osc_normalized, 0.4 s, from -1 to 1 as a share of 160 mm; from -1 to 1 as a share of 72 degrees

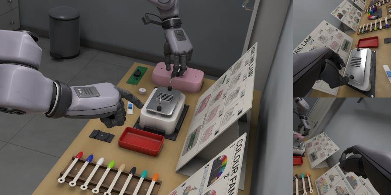R 329 -200 293, 35 33 -88, 64 60 48, 0, tips 32 78 95, 26 110 122, 5 41 64, -11 37 59, -27 36 54. L 326 349 148, 0 0 -100, -71 71 0, 29, tips 14 -25 124, 22 -69 125, 5 -69 125, -11 -40 66, -27 -37 60. Base. Camera 535 -800 759, -20 82 -53, 95 30 10

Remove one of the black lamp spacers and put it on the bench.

[0.000, 0.000, 0.000, 0.000, 0.000, 0.000, 1.00, 0.000, 0.000, 0.000, 0.000, 0.000, 0.000, 0.000, 0.000, 0.000, 0.000, 0.000, 0.000, 0.000, 0.000, 0.000, 0.000, -0.002, -0.019, 0.000, 0.000, 0.000, 0.40, 0.000, 0.000, 0.000, 0.000, 0.000, 0.000, 0.000, 0.000, 0.000, 0.000, 0.000, 0.000, 0.000, 0.000, 0.000, 0.000, 0.000, 0.000]
